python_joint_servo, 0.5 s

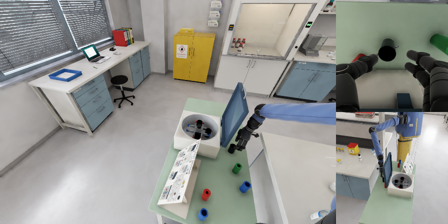R joints 82 69 -119 80 -49 8 -45, 672 -689 131, 5 12 -99, -86 51 2, 61, tips 0 -42 176, 15 41 178, -15 41 179. Torso joints 910. Base. Head -11 40. Camera 140 -27 1015, 75 -14 -65, -19 -98 -1
arm.servo_j([1.428, 1.197, -2.075, 1.404, -0.848, 0.148, -0.784])
arm.gripper.move(0.061)
arm.move_thumb(0.000, -0.042, 0.176)
arm.move_index(0.015, 0.041, 0.178)
arm.move_middle(-0.015, 0.041, 0.179)
torso.move(0.910)
base.move(0.000, 0.000, 0.000)
head.move(-0.192, 0.698)

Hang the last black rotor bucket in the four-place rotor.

arm.servo_j([1.425, 1.187, -2.074, 1.389, -0.843, 0.151, -0.796])
arm.move_thumb(0.000, -0.042, 0.177)
head.move(-0.190, 0.698)
